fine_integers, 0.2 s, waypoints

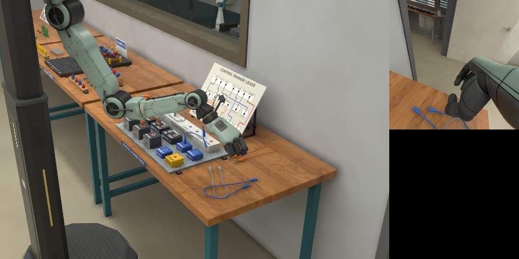R 521 -554 181, 38 -6 -92, 1 -100 7, 14, tips 23 33 129, 23 79 131, 8 53 90, -13 48 80. Base. Camera -486 -1844 1078, 48 76 -44, 85 -53 1
52069,-55411,18100,30205,377,5944,1362,2265,3338,12871,2328,7928,13073,830,5293,8953,-1315,4838,7952,0,0,0

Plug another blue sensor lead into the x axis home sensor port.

52347,-55402,17960,30210,382,5899,1346,2262,3358,12869,2255,7918,13079,831,5265,8932,-1319,4863,7940,-2079,-1,14
